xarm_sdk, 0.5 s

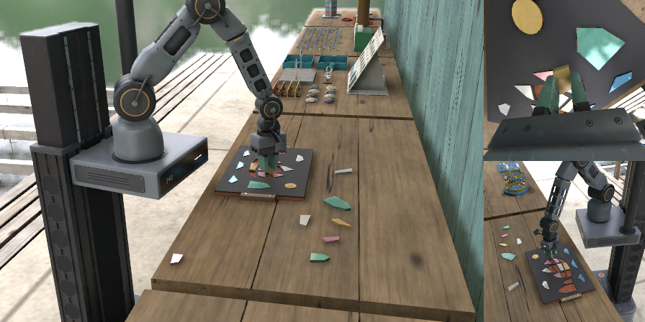R 372 211 878, 0 -1 -100, -63 -78 1, 21. Base. Camera 884 -1187 1506, -36 85 -38, 92 39 -2
arm.set_servo_cartesian([371.6, 211.4, 878.0, 179.5, -0.1, -39.2])
arm.set_gripper_position(192)
base.move(0.0, 0.0, 0.0)

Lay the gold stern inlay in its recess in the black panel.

arm.set_servo_cartesian([306.6, 310.9, 876.0, 179.8, -0.3, -79.2])
arm.set_gripper_position(132)
base.move(-0.1, 0.0, 0.0)
